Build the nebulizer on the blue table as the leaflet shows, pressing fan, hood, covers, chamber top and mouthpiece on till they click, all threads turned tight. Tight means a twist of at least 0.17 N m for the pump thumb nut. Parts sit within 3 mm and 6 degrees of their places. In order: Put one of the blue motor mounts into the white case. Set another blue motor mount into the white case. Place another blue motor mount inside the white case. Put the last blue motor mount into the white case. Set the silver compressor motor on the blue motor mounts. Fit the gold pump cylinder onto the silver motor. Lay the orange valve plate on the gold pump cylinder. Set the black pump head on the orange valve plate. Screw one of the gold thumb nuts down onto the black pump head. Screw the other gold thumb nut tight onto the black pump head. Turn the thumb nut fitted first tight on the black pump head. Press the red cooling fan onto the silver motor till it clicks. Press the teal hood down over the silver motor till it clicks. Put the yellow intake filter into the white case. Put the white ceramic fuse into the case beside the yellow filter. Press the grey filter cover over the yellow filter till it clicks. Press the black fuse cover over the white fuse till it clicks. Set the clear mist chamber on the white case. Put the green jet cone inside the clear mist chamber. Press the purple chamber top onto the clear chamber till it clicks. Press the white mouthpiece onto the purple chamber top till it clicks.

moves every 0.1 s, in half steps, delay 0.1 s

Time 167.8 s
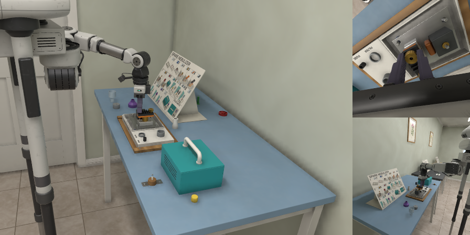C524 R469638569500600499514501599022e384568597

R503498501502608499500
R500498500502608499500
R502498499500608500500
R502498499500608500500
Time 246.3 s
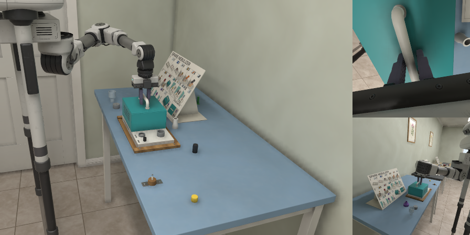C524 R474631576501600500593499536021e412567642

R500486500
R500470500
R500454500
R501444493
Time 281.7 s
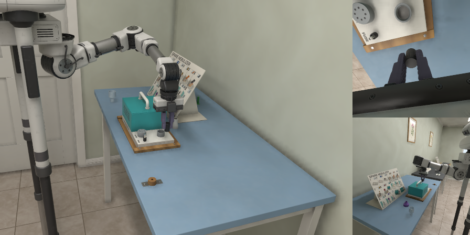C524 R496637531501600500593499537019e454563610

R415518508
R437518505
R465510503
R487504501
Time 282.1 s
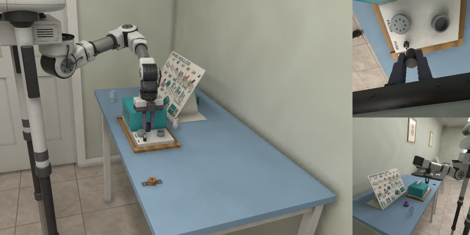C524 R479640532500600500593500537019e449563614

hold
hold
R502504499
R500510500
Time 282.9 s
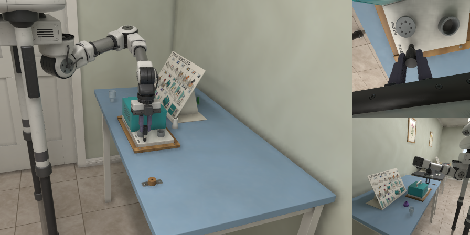C524 R479644532500600500593500537019e450565614

R500524500
R500518500
R500510500
R500504500
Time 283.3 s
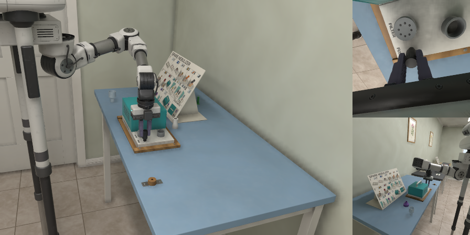C524 R479649532500600500593500537019e451567614

hold
hold
R500508500
R500514500
R500516500
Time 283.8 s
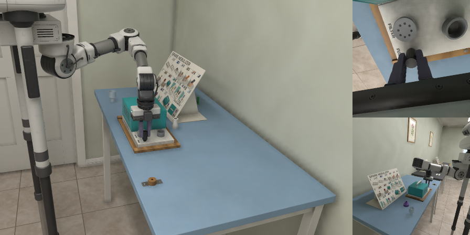C524 R479650532500600500593500537019e451568614

R500512500
R500512500
R500516500
R500518500
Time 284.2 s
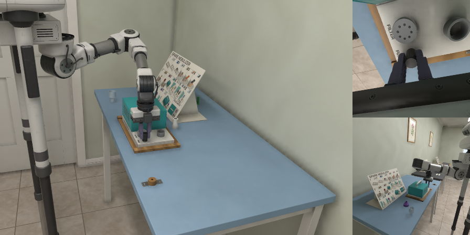C524 R479651532500600501593500537019e451568614

R500520500
R500522500
hold
hold
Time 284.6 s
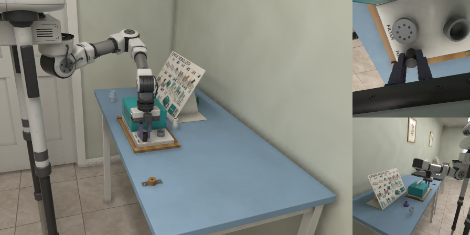C524 R479652532500600500593500537019e451568614

R500508500
R502498499
R502494499
hold
hold
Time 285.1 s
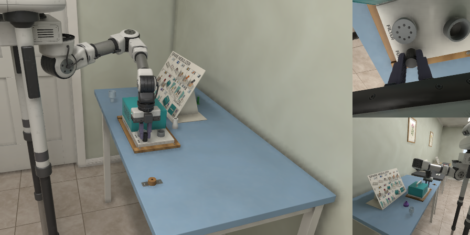C524 R479651532500600500593500537019e451568614

hold
R500496500500500500510
hold
hold
hold
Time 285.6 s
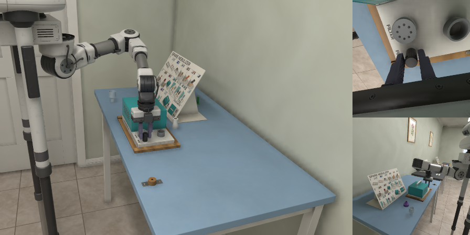C524 R479651532500600500593500537029e451568614

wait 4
R497500499
hold
hold
hold
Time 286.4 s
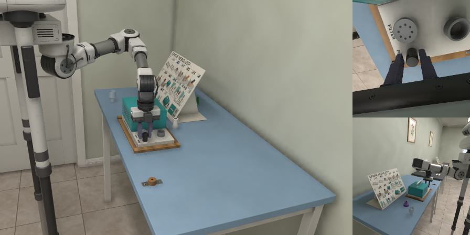C524 R479651532500600500593500537029e451568614

R500480500
R497454504
R489428522
R480414543
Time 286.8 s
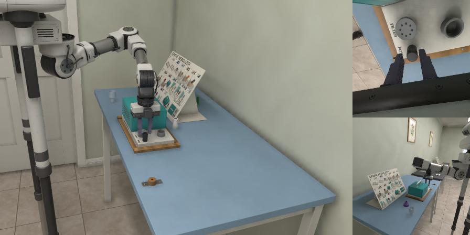C524 R478642534500600500593500537029e448563616

R473408558
R469410563
R465414570
R463422578
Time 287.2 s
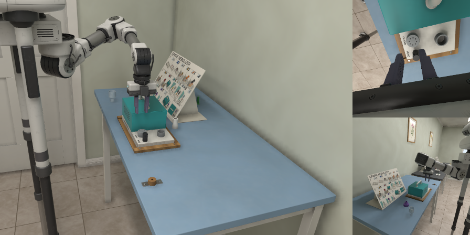C524 R472623547500600500593500537029e429554625

R461434586
R456448593500500500533
R452466600e374526536
R450480603
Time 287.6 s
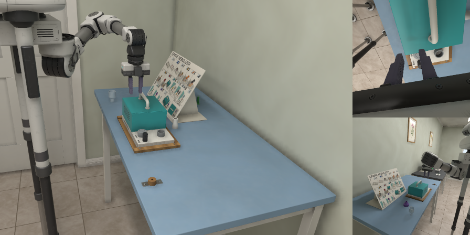C524 R463612566501600500593499537029e403555633

R451492605
R452498607501500502500
R450504608
R450508608
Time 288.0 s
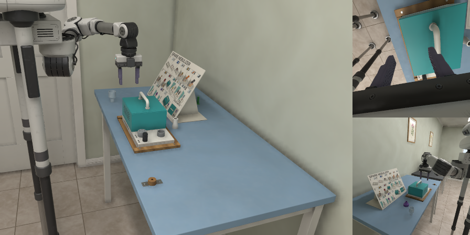C524 R452611587501600500593499537062e377564635

R451516605501500502500
R451526605e398512470
R452536602e405506466
R452542600
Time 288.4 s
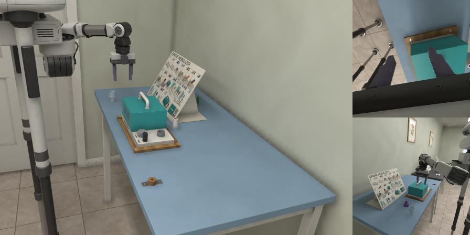C524 R442616609500600500593500537062e355569630

R455550596
R457556595
R458558592
R458558592
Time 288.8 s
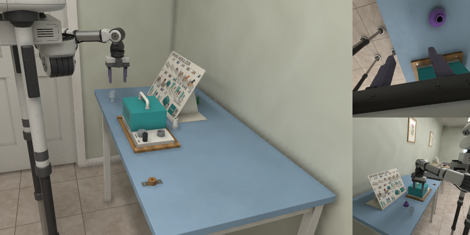C524 R432627628501600500593500537062e343578625

R456560593
R458558590
R465550577
R473538558
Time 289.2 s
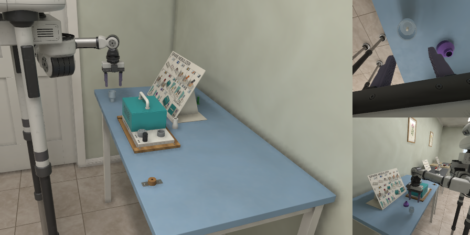C524 R424638646501600500593500537062e337584621

R484522534
hold
hold
hold
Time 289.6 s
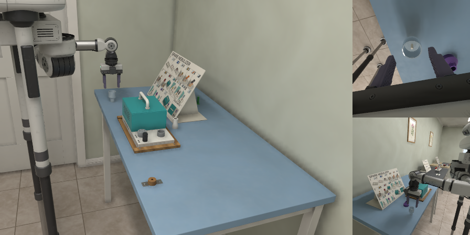C524 R422641651501600500593499537062e337585621

hold
hold
R502500499
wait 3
R501516502
R501532502
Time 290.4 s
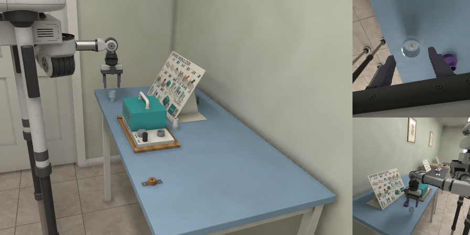C524 R422641651501600500593499537062e337586621

R501544502
R501544502
R501538502
R500528500
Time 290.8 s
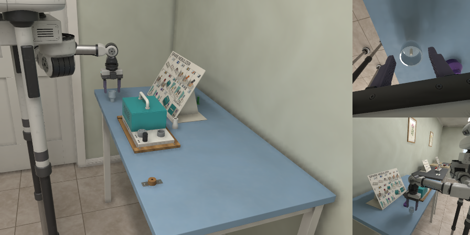C524 R422650651500600500593500537062e337590621

R500514500
hold
hold
R500500500498500501460
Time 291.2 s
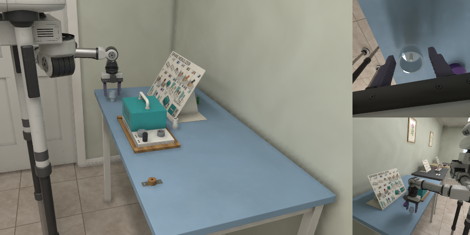C524 R422652651501600500593499537062e337590621

R500500500498500501460
R500500500500500500460
hold
R500500500500500500460
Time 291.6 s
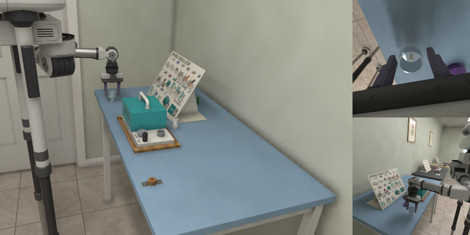C524 R422652651500600500593500537042e338590621

R500500500500500500460
R500500500500500500490
R500500500500500500490
R500500500500500500490
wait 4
R500492500
R503482498e504498503
R523460485e516488512
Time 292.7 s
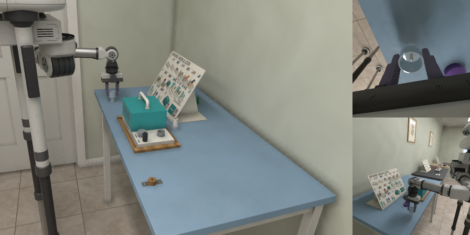C524 R422651651500600500593500537041e338590621

R550442470e531476524
R570434457e552466535
R579438449e564470537
R584440446
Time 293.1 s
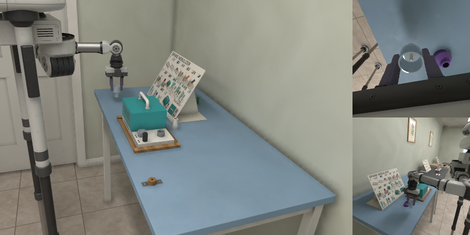C524 R433640644500600500593500537041e347584627

R585438448
R584442446
R585440448
R585442448
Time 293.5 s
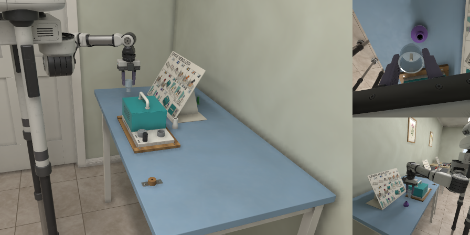C524 R451627633500600500593500537041e364577634

R586444445
R587450442
R587460438
R580476426
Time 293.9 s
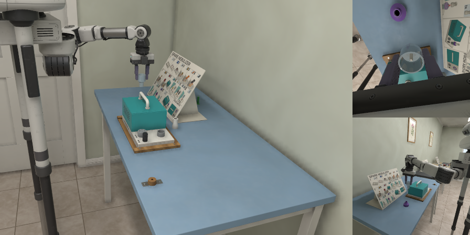C524 R469616622499600500593501537041e385569637

R568492412
R552500400
R538500392
R526500387
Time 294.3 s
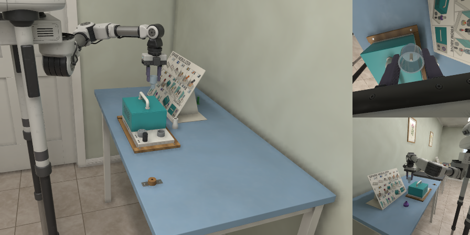C524 R483614603500600500593500537041e402565636

R524500386
R522500387
R524500386
R523500384
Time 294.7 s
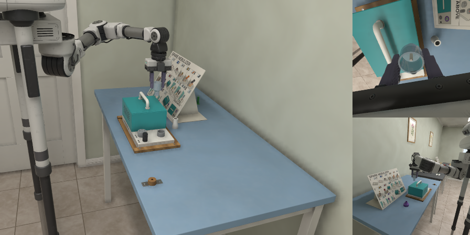C524 R488614579500600500593500537041e419562632

R522504387
R520522393
R521544401e581516457
R517570424
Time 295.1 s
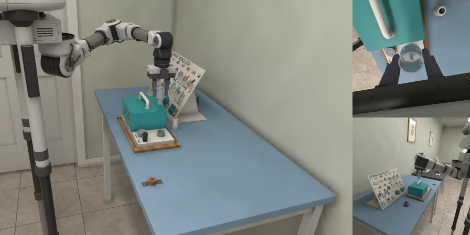C524 R493617556499600500593500537041e437561623

R510590449
R504588475
R502572492
R500540500
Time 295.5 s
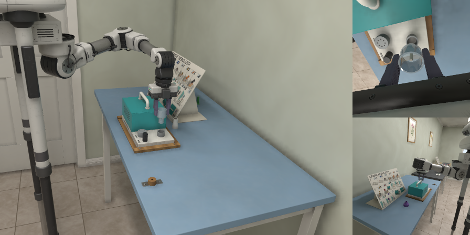C524 R495634546499600500593501537041e444569620

hold
R498500501
hold
hold
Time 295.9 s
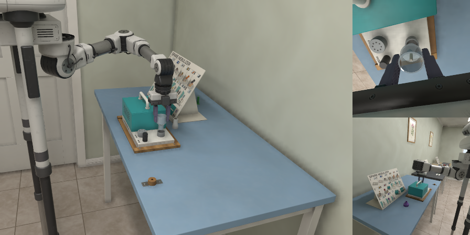C524 R495637546500600500593500537041e444570620

R503504501
R504508503
R503512501
R501514502
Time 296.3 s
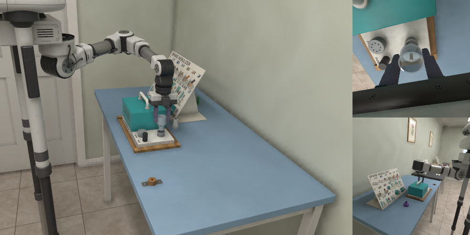C524 R495639546499600500593501537041e445571620

R500516500
R500516500
R500520500
R500522500
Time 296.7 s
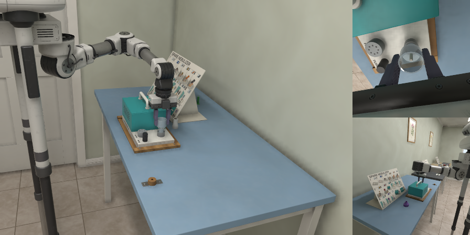C524 R495643546500600500593501537041e445572620

R500520500
R500512500
R500506500
hold
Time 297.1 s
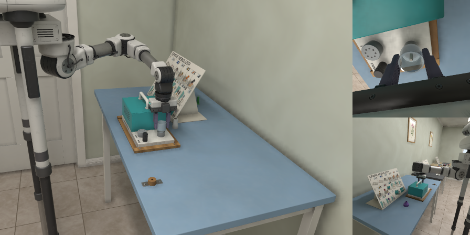C524 R495646546500600500593500537041e445574620

hold
R500500500500500500510
R500500500500500500508
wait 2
R500500500
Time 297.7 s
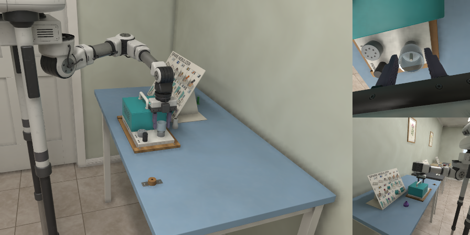C524 R495645546500600500593501537049e445574620

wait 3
R500474500
R501444502
R505414509
R510398517
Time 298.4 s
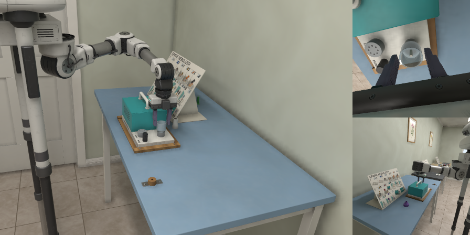C524 R495638547500600500593500537049e444569620

R513390523
R514390524500500500483
R517390527e485458497
R517390527e488460495
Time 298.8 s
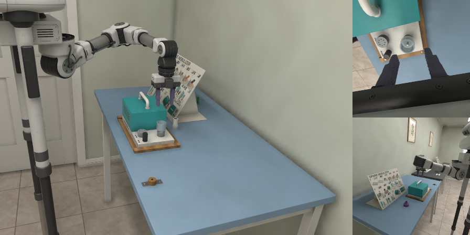C524 R498615552500600500593500537049e440558620

R516392528
R518392531
R524400539
R531414551
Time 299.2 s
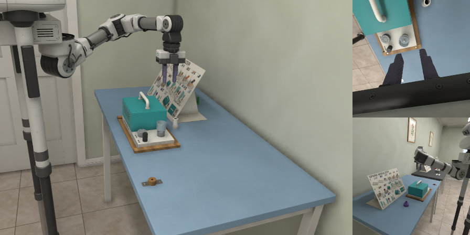C524 R502592558500600499593500537032e437550618

R543448572
R551482588
R548500583502500499500
R538502564
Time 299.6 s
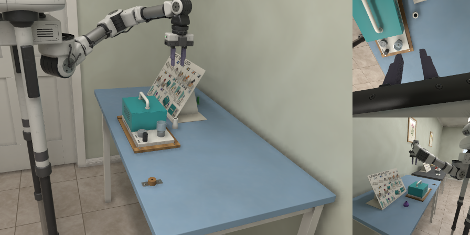C524 R511582574500600499593500537032e437549618

R521502534
R509502511
hold
hold
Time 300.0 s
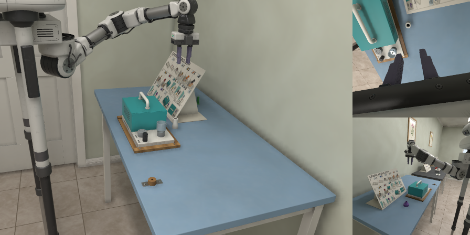C524 R515583580500600500593500537032e437550618

hold
B504503500
B511509500
B519516500
B526522500
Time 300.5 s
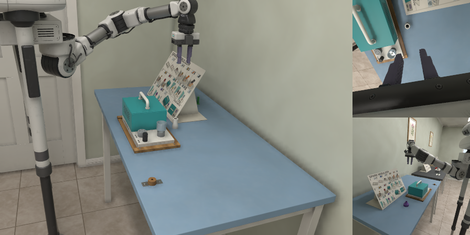C524 R516582583500600500593499537032e439549623

B533527500
B538532500
B543536500
B547539500
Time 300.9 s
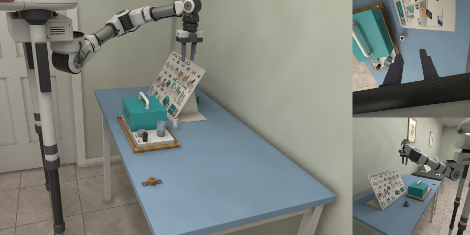C524 R521583601500600500593499537032e445549642

B550541500
B551542499
B551542499
B550541500
